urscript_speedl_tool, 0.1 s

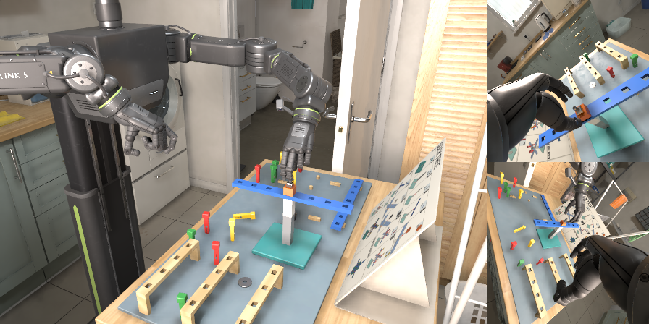R -191 319 717, 0 100 0, 99 0 15, 30, tips 13 10 92, 13 69 93, 5 37 62, -8 34 55, -18 33 50. L 106 409 814, -3 100 0, 39 2 92, 40, tips 12 -13 105, 20 -65 106, 5 -65 106, -9 -34 50, -18 -34 45. Base. Camera 1476, -1 43 91, 100 2 0

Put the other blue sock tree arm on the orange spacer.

speedl(in_tool([-0.065, 0.077, 0.208, -0.01, 0.00, -0.61]), a=5) # right
rq_move(162) # right
set_thumb([0.000, -0.013, -0.015]) # right
set_index([-0.002, 0.008, -0.010]) # right
set_middle([0.000, 0.000, 0.020]) # right
set_ring([0.000, 0.000, 0.000]) # right
set_little([0.000, -0.007, 0.014]) # right
speedl(in_tool([-0.059, 0.086, 0.022, 0.02, -0.01, -0.70]), a=5) # left
rq_move(119) # left
set_thumb([0.000, 0.000, 0.000]) # left
set_index([0.000, 0.000, 0.000]) # left
set_middle([0.000, 0.000, 0.000]) # left
set_ring([0.000, 0.000, 0.000]) # left
set_little([0.012, 0.016, 0.012]) # left
set_base([0.000, 0.000, 0.00])
